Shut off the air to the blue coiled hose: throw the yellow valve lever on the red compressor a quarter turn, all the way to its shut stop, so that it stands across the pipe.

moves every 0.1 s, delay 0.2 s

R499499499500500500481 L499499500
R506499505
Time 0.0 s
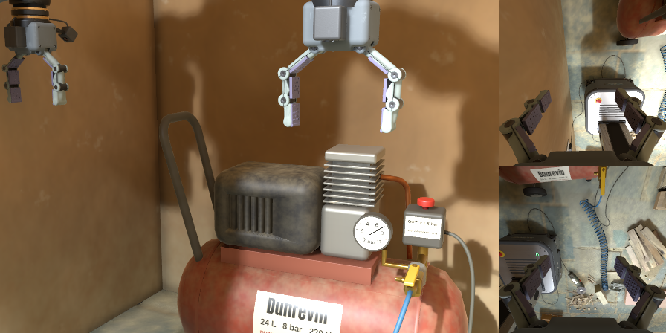C511 R527522414500600500588500453106e516432340 L402522507500600500588500453106e365483438

R516500513500499500460
R529501524500497499460
R540504533500496499460
R547507540500496500460
R550509544500495500466
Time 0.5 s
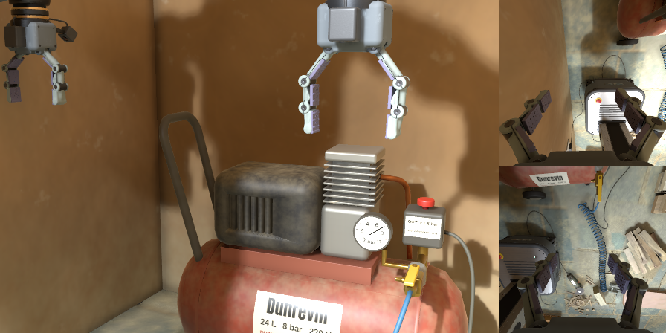C511 R533522418500600500589500454081e512442342 L402522507500600500588500453106e365483438

R547510543500495500500
R543509540500495499500
R534508533
R526505525500497498500
R517503516
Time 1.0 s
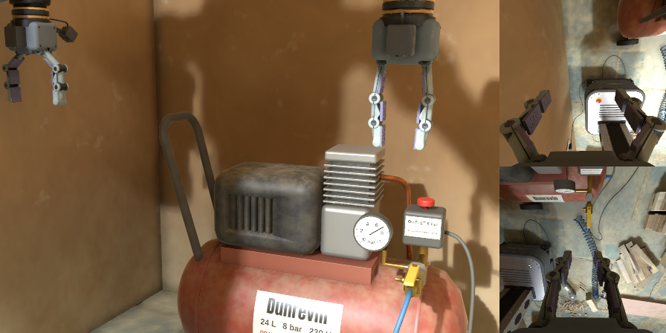C511 R552526434499600500591501459040e505464366 L402522507500600500588500453106e365483438

hold
hold
R501499501
hold
hold
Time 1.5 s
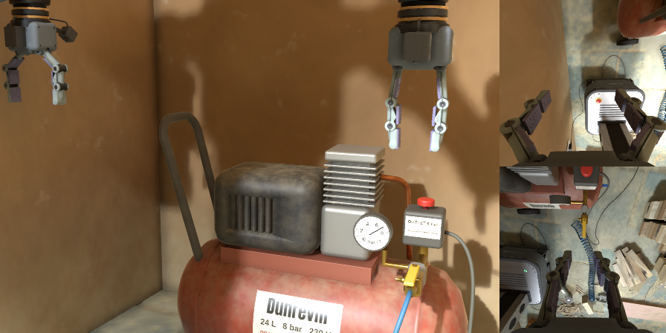C511 R558528439500600500592500461040e505465378 L402522507500600500588500453106e365483438

hold
hold
R499498499
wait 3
L499500499
R499502500e500504502 L499504499e500504500
R499508500e500510502 L499510499e500510500
R499517500e500518502 L499518500e500518501
R499525500e500524502 L500526500e500524500
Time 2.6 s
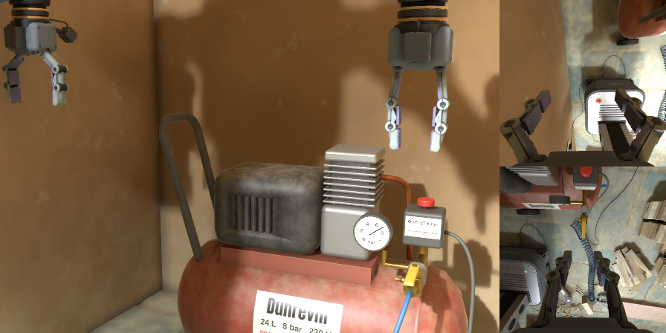C511 R558528439500600500592500461040e505466377 L402523507500600500588500453106e365483437

R499531500e499528503 L499532500e500527500
R499531499e499529503 L499532500e500528500
R500529499e500529502 L499530500e500528500
R500527499500500500500e500528501 L499528500e500528501
R500527499e500528502 L499527499e500528501
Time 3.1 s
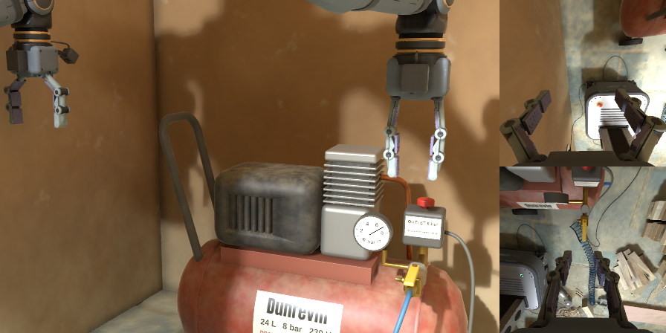C511 R558539439500600500592500461040e504474378 L402533507500600500588500453106e364492437

R499527500e500528502 L499527499e500528500
R499527500e500528501 L500527499e500528500
R499526500e500528501 L500527500e501528501
R499525500e500528501 L500527500e501528501
R499526500e500528501 L499527500e500528501
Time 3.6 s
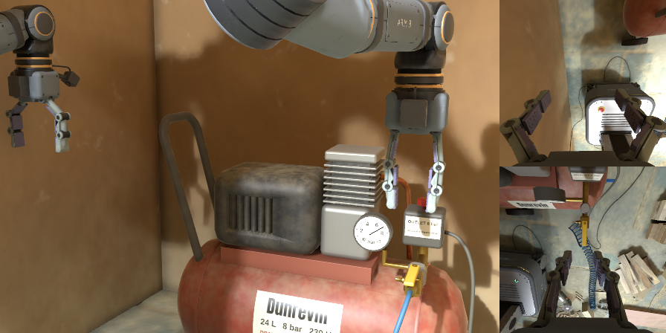C511 R558550439500600500592500461040e504485378 L402544507500600500588500453106e364502437

R499526499e500528501 L499527500e500528501
R500524499e501528500 L499524500e500528501
R500518499e502525499 L499519500e501527502
R500510500
R499504500
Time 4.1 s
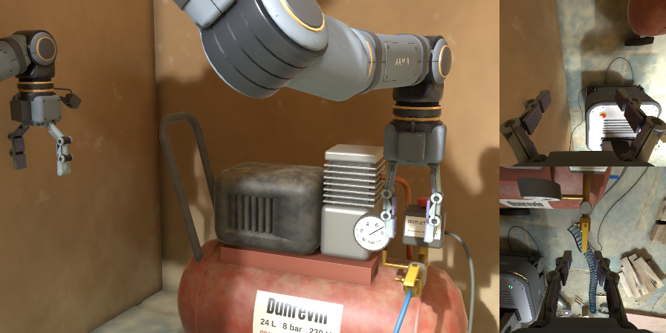C511 R558560439500600500592500461040e504496378 L402555507500600500588500453106e364513437

hold
hold
hold
R499509497500500500497
R500518495500500500492
R500529493
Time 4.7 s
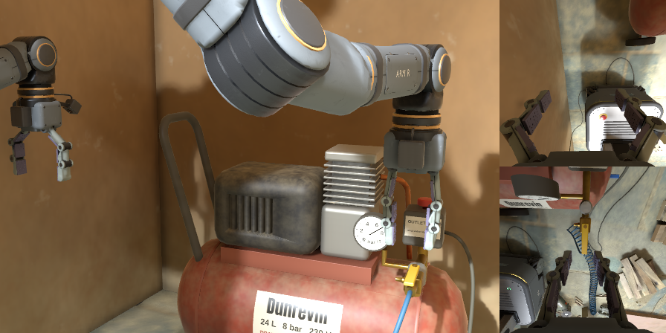C511 R558562439500600500592500461040e505500377 L402557507500600500588500453106e365518438

R500535494500500500496
R500532496
R499525498
R499515499
hold
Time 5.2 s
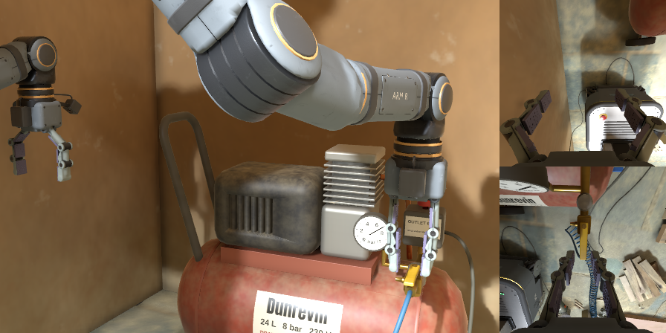C511 R558573437499600500592500461030e503502379 L402557507500600500588500453106e365518438

hold
R500500499500500499470
hold
hold
hold
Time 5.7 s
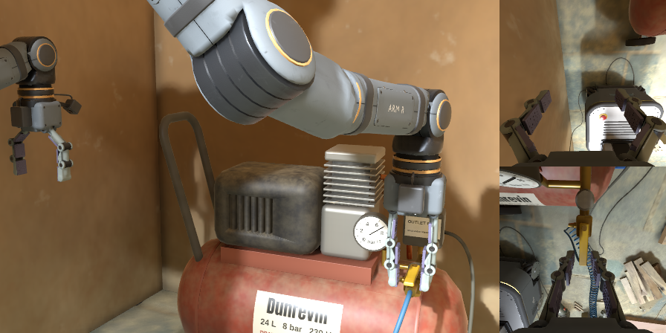C511 R558577437500600500592500461030e502503381 L402557507500600500588500453106e365518438

hold
hold
hold
hold
hold
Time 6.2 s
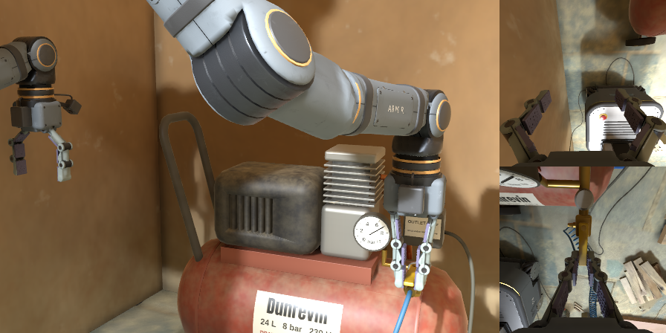C511 R558577437500600500592499461013e502503380 L402557507500600500588500453106e365518438

R501498499500496500500
R503498499500491501500
R506498498499483501500
R510498497498477501500
R512498497497473500500
R512498498497472500500
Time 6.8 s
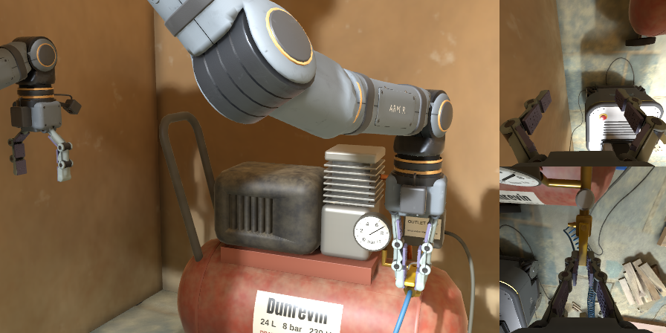C511 R558577437500600500594500465013e502502381 L402557507500600500588500453106e365518438

R513498499497471499500
R513498500497471499500
R513498501497471499500
R512498501498471499500
R512498502498471499500
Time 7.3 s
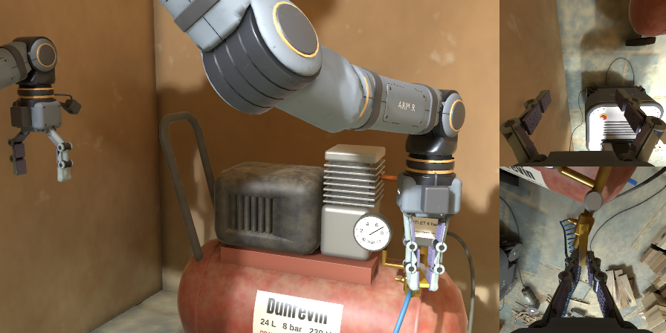C511 R563577436499600497600501497013e504500385 L402557507500600500588500453106e365518438

R512498503498471498500
R512498504497471498500
R512498505497471498500
R511498506497471498500
R511498507498471498500
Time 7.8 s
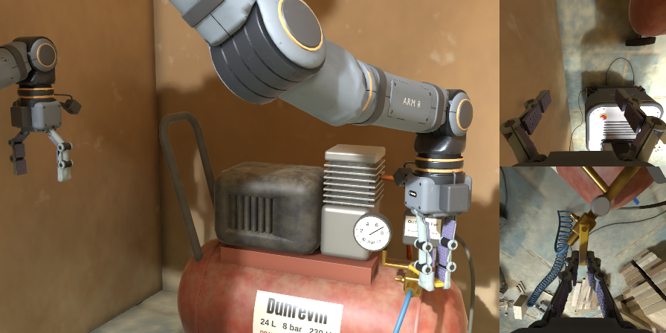C511 R567577436501600494595500531013e505498390 L402557507500600500588500453106e365518438

R510498508498471498500
R510498508498471498500
R509498509498471497500
R509497510499471497500
R508497511499470497500
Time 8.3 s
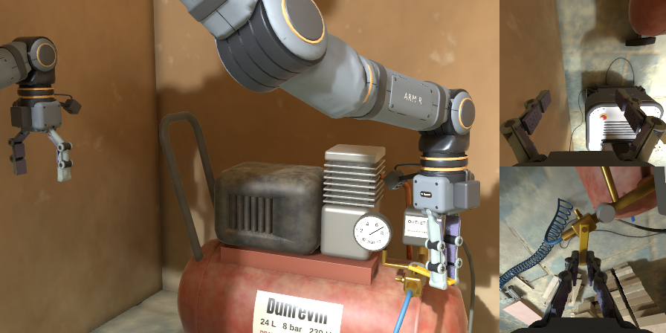C511 R571577438505600492580501561013e507496396 L402557507500600500588500453106e365518438

R507497511499470497500
R506497512499470497500
R505497512499471497500
R504497511499474498500
R503497510500477498500
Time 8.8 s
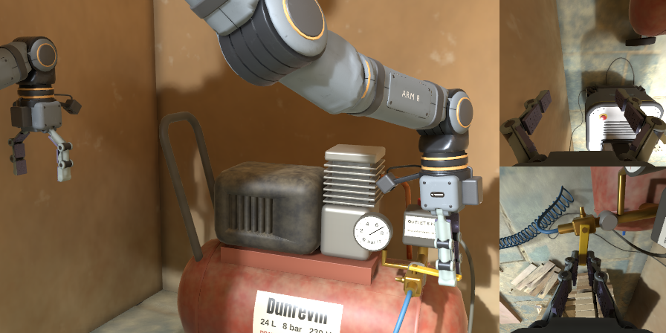C511 R574577442510599493554500584013e507495399 L402557507500600500588500453106e365518438

R502497509500481499500
R501497508501485499500
hold
R501497506501492499500
hold
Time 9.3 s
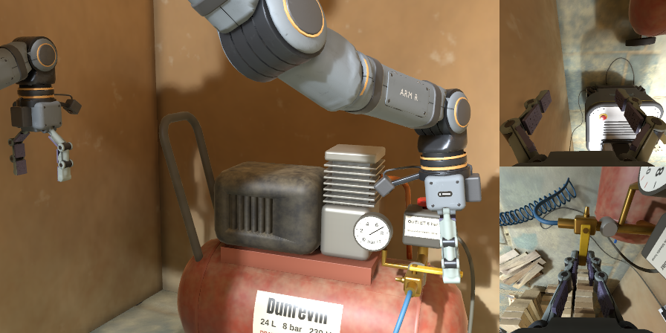C511 R575577444512599495532501595014e507494401 L402557507500600500588500453106e364518438

L500500500
hold
hold
R501497506502495499525
hold
hold
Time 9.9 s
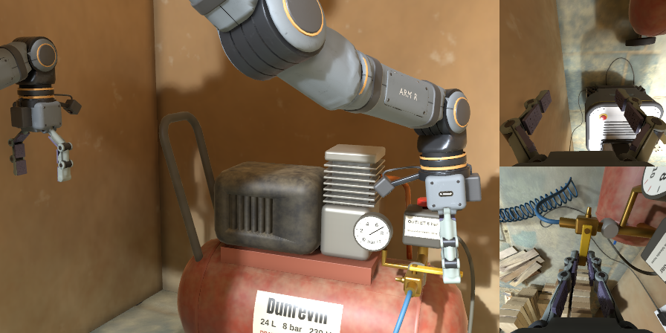C511 R575577444512599494530502595015e507493401 L402557507500600500588500453106e365518438

R500497504501497499500
hold
L499499499
R499497499500500500504
R498489499
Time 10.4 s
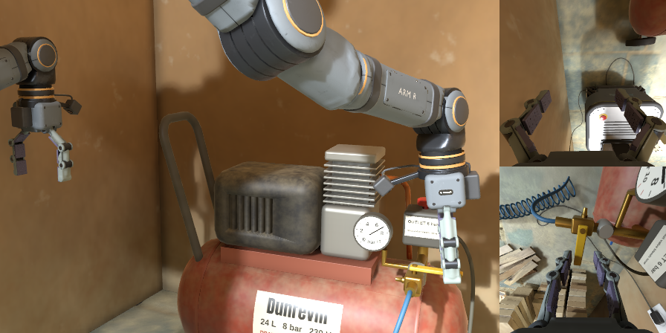C511 R575577446513599496526500597040e507494401 L402557508500600500588500453106e365518438

R497479500500500500506
R495465501
R493453501500500499508
R492446501 L500499500
R491444501500500500505
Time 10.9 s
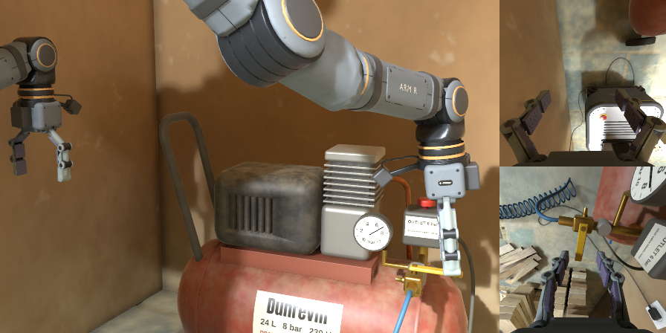C511 R575572446513599496526500596050e506495398 L402557507500600500588500453106e364518437

R492451501
R493460501
R496474501
hold
R499493500
